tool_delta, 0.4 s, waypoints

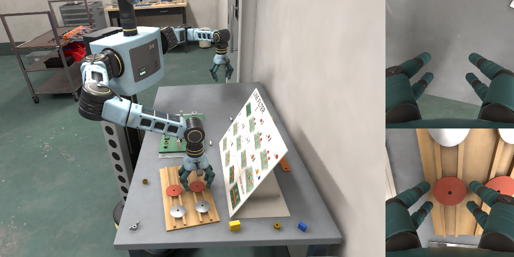R -25 677 725, -1 100 0, -98 -1 -17, 57, tips 18 -37 130, 19 37 131, -19 37 131, -19 -37 131. L 128 563 1440, 0 100 0, -95 0 -31, 56, tips 18 36 131, 19 -36 131, -19 -36 131, -19 35 131. Base. Camera 713, -3 53 85, 100 6 0

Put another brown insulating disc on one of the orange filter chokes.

R500500512500500499500t501501500i500500500m500500500 L500500500500500500501t500500500i500499500m500500500r500500500 B500501500
